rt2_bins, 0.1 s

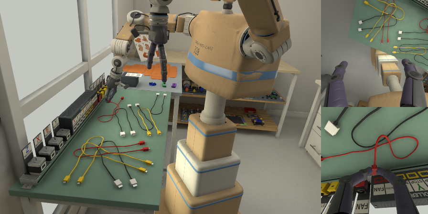R 470 -316 69, 24 -19 -95, 65 76 1, 5, tips 0 -12 144, 0 10 146. L 377 161 363, 0 0 -100, 0 -100 0, 126, tips 0 75 146, 0 -74 147. Base. Camera 642 881 583, -34 -84 -42, -94 35 5

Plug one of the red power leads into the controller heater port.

0 132 132 124 127 128 140 255 128 128 128 128 128 128 128 128 128 128 128 128 0 128 128 128 128 128 128 128 128 128
